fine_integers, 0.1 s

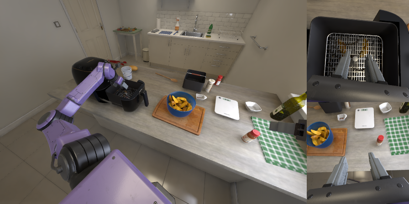R 481 -167 371, 60 24 -76, 37 -93 0, 50. L 463 610 175, 50 7 -86, 14 -99 0, 36. Base. Head 38 46. Camera 113 50 645, 54 43 -72, 62 -78 0
48063,-16703,37058,-27824,-5355,-10155,4994,46332,61041,17528,-29928,-2158,-8080,3579,0,0,0,6693,8029

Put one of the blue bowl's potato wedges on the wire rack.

48079,-16712,37052,-27823,-5355,-10152,4994,47003,58084,21906,-29554,-2394,-7973,3579,-1,0,3,6678,8029
